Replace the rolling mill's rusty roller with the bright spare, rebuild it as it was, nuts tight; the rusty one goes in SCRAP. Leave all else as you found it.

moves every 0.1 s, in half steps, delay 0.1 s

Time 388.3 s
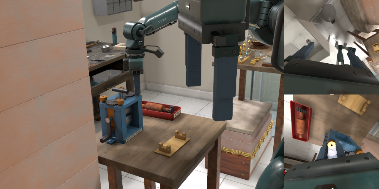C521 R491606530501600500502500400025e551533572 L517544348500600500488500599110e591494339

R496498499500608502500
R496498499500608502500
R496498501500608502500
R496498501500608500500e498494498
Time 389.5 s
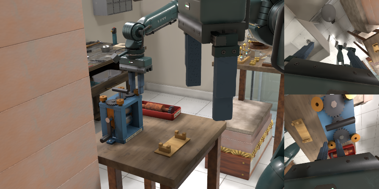C521 R490606529500600500420501560025e550532571 L517544347500600500488500599110e591494339

R500498502502500500510
R500498502502500500509
hold
R500500500
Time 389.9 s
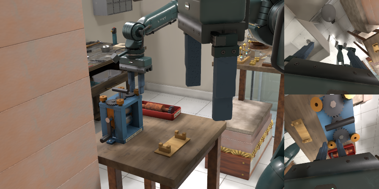C521 R490606530500600500420500561033e550531571 L517544348500600500488500599110e591494339

R500500500500474500500
R500502500500432500500
R500502500500402500500
R500500500500394500500
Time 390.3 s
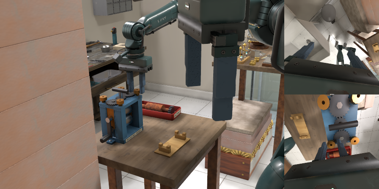C521 R490606530500600500408500539034e550532571 L517544348500600500488500599110e591494339

R500498500500394500500e500498500
R500500500500392500500
R500500498500394500500
R500502500500394500500
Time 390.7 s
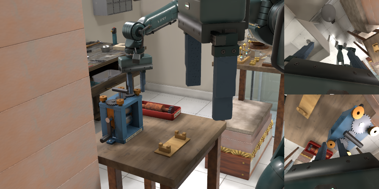C521 R490605530500600500409500459034e550532571 L517544348500600500488500599110e591494339

R500500500500392500500
R500500500500392500500e502494500
R500500500500392500500
R500498500500394502500
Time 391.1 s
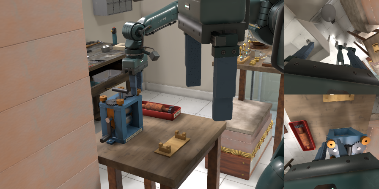C521 R490606530500600500468500405034e550533571 L517544348500600500488500599110e591494339

R500500500500394500500
R500500500500394500500
R500500500500394500500
R500500500502394500500e500498500
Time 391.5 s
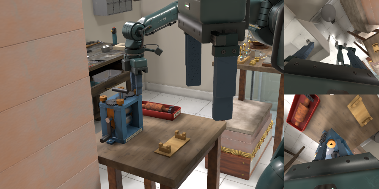C521 R490606530500600500538500408034e550534572 L517544348500600500488500599110e591494339

R500500500502392500500
R500500498500392500500
R500502500500392500500
R500500500500394500500e500500500
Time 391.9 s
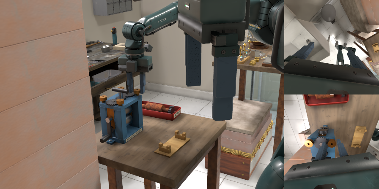C521 R490606529500600500597500475034e550534572 L517544348500600500488500599110e591494339

R500500500500392500500
R500500500500394500500
R500500500500392500500e500500500
R500500500500392500500
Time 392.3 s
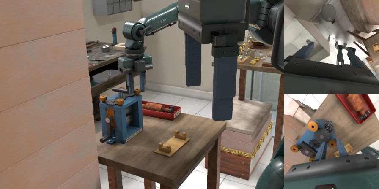C521 R490606529500600500585500553034e551535572 L517544347500600500488500599110e591494339

R500500500500392500500
R500500500502394500500
R500500500502394500500e498494498
R500500498500394500500
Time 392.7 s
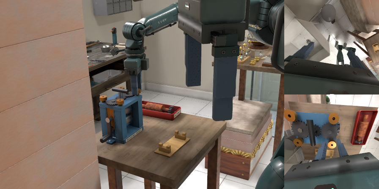C521 R490606530500600500518500598034e551535572 L517544348500600500488500599110e591494339

R500498498500418500500
R500500500500462500500
R500500502500490500500
hold
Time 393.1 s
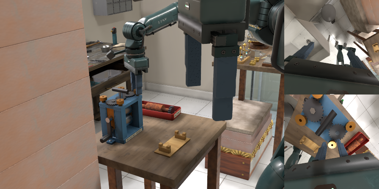C521 R490605529500600500462500593034e551535572 L517544348500600500488500599110e591494339

R500500500
R500500500500500500467
hold
hold
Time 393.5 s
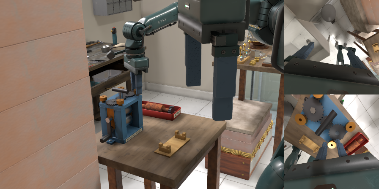C521 R490605529500600500461500592030e551535572 L517544348500600500488500599110e591494339

hold
R500500498500526500500
R500500498500568500500
R500500498500598500500
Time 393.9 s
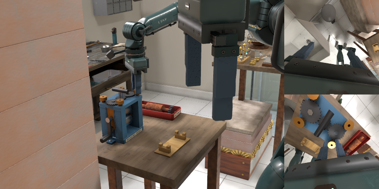C521 R490605530500600500475500597025e551535572 L517544348500600500488500599110e591494339

R500500498500606500500e498494498
R500500498498606500500
R501500496498608500500
R501500496498608500500
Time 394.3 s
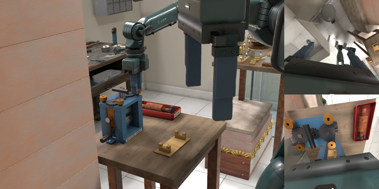C521 R490605530500600500544500590025e551534572 L517544348500600500488500599110e591494339

R501500496498610500500e496498497
R499500494498608500500
R499500494498608502500
R499500494498608502500e498494498
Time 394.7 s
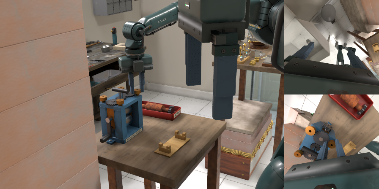C521 R490606530500600501596499529025e550534572 L517544348500600500488500599110e591494339

R497500493498608502500
R497500493498608502500
R495500495498606502500
R495500495498606502500
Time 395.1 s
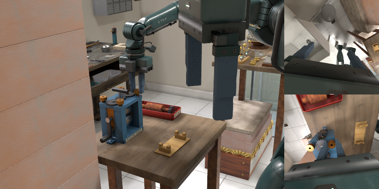C521 R491606530501600501581500441025e550534572 L517544348500600500488500599110e591494339

R495500495500608502500e498494498
R495500495500608502500
R495500495499608504500
R494500497499608504500
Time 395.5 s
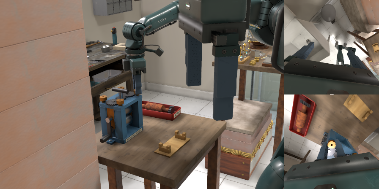C521 R491606530501600501512501401024e550533571 L517544348500600500488500599110e591494339

R494500497500608502500e498494498
R494500497500608502500
R494500497500608502500
R494500499500608502500
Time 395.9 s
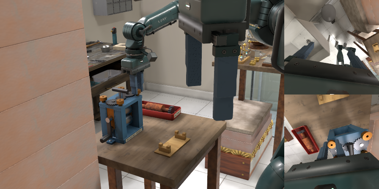C521 R491606530501600501436501423024e550533571 L517544348500600500488500599110e591494339

R494500499500610502500
R496500499500608502500e498492498
R496500499500608502500
R496500499500608502500
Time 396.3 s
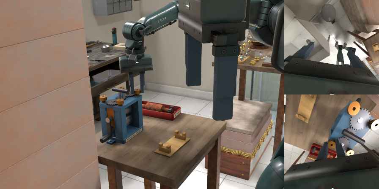C521 R490606529501600500400501496024e550532571 L517544348500600500488500599110e591494339

R496500499500608502500
R496500499500584502500
R498500500500538502500
hold
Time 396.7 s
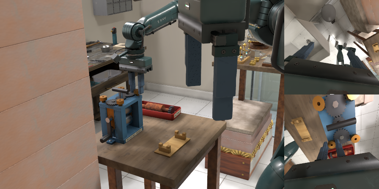C521 R490606529501600500419500559024e550532571 L517544348500600500488500599110e591494339

hold
R498500500500500502510
R498500500500500502509
hold
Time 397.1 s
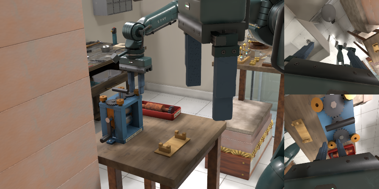C521 R490606529500600500420500560034e550532571 L517544348500600500488500599110e591494339

hold
R500500500500492500500
R500500500500454500500e498494498
R500500500502414500500
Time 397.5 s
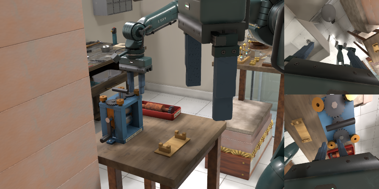C521 R490606529500600500419500558033e550532571 L517544348500600500488500599110e591494339

R500500500502398500500
R502502500500394498500
R500500500500394500500
R500500500500394500500e500498500
